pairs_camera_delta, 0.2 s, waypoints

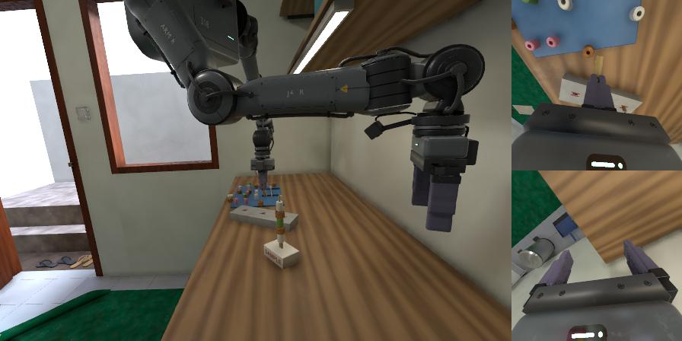R 286 64 384, 5 98 21, 40 -22 89, 94. L 33 70 1019, 2 99 12, 94 2 -35, 2. Base. Camera 394, -6 -98 -21

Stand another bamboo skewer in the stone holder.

R: position x=+0 y=+0 z=+0 | L: position x=-3 y=+2 z=-41 rotation rx=-7.6 ry=+3.1 rz=+4.1 grip=-2 | base forward=+0 left=+0 turn_left=+0.0
